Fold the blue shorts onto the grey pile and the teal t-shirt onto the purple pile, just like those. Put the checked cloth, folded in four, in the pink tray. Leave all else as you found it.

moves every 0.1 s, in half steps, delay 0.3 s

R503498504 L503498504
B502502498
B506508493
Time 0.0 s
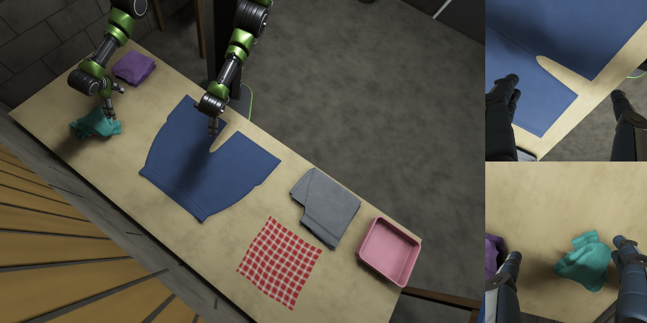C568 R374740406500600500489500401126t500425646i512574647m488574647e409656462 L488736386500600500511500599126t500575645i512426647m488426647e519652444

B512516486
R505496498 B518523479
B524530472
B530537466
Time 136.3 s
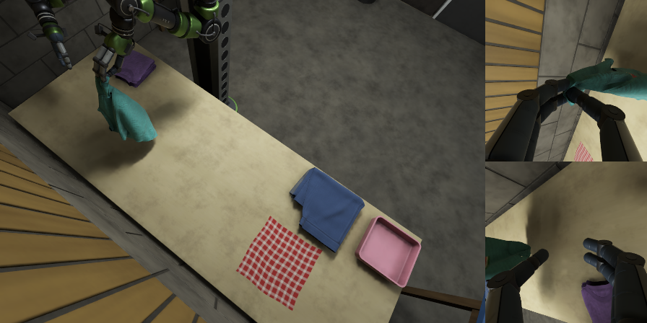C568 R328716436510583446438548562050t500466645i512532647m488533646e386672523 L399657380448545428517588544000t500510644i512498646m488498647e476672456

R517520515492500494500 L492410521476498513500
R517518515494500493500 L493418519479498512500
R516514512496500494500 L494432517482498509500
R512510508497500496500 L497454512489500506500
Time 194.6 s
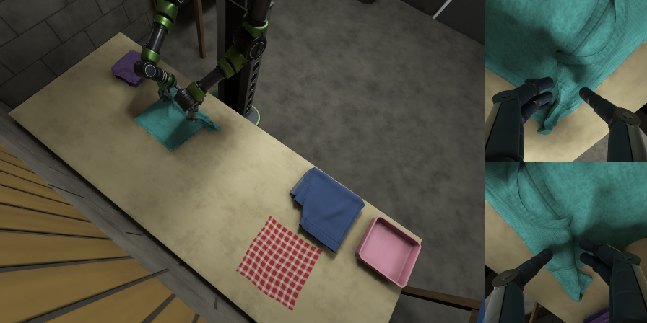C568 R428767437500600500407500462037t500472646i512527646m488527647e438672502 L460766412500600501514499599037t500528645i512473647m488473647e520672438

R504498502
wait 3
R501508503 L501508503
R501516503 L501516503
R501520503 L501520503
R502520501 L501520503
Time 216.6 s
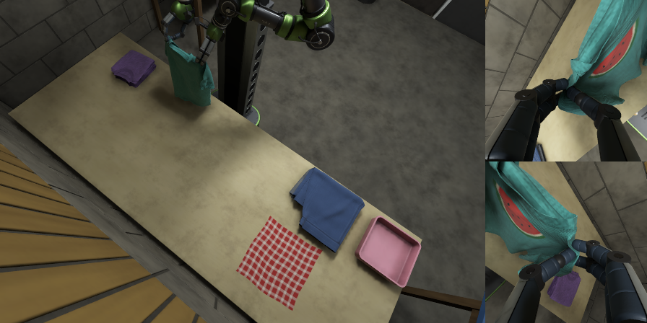C568 R440689453453564439427433486000t500505642i512517646m488514643e421654563 L472689428453564439495566575000t500508646i512495647m488496648e584655440

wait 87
R498500499497504505500 L498500499496496500500
R497498496494508508500 L497502496490494502500
R496498494491508514500 L494502493485496504500
R494500490489502515500 L494502490484502506500
R492502489487488514500 L494500489486514507500
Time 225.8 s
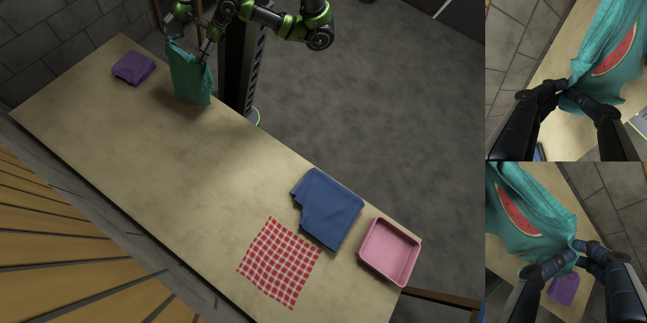C568 R440689453450562439428432488000t500505642i512516646m488514643e418654561 L472689427454563437493568573000t500508646i512495647m488495648e583656438

R488502492487476509500 L494500489489524508500
R491500496487468505500 L498500490494532508500
R494498499488466501500 L499500493498534508500
R496498500492468498500 L503500495502536505500
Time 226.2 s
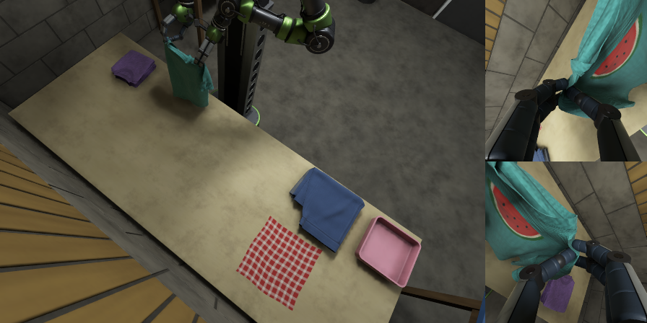C568 R438689450449554433434426490000t500505642i512516646m488514643e415653562 L470689425448556435495574567000t500508646i512495647m488495648e585654436

R496498500495470496500 L502498496505536503500
R496500500498472495500 L502498496508536502500
R496500500498472495500 L500498496509538500500
R496500498498472495500 L498500495509538500500
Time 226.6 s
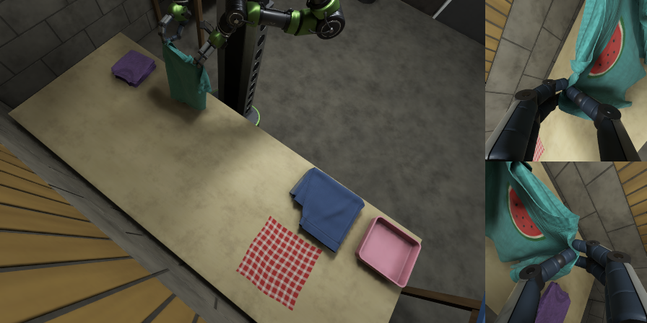C568 R437689450463550422436425482000t500505642i512516646m488514643e428647574 L470689424434554448507573568000t500508646i512495647m488495648e591649455

R496498498498472495500 L498498495509538500500
R497500496501470494500 L498498495507532499500
R497498496505468494500 L498498495505526498500
R498498495509466495500 L498500495502520496500
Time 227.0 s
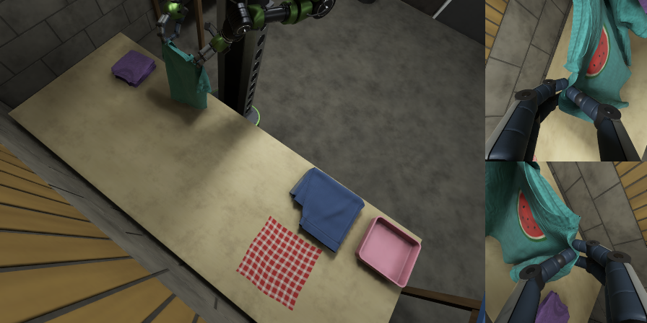C568 R437689450478551416438427472000t500505642i512516646m488514643e455645576 L470689424424556467522570568000t500508646i512495647m488495648e579651479

R498498495512464497500 L500500496500516496500
R497498496514464502500 L499500497496518494500
R496498500513464506500 L499500497493522492500
R496498500509466509500 L498500499492528494500
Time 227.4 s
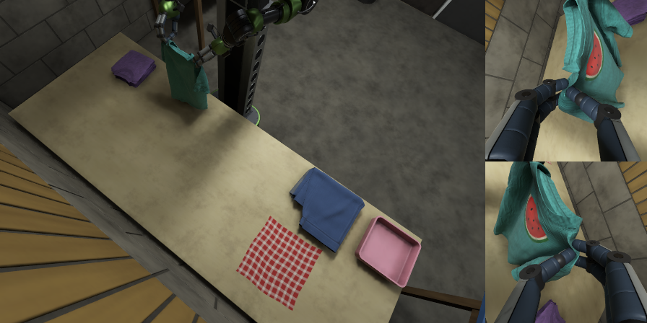C568 R437689450497554416443430457000t500505642i512516646m488514643e472651563 L470689424421558479532568566000t500508646i512495647m488495648e570655483

R496500500506470507500 L499500497495532497500
R496500498502468505500i500484494 L501500498498536499500
R496500498499468502500 L502500496499536502500
R496500498496472503500 L502500496496530503500
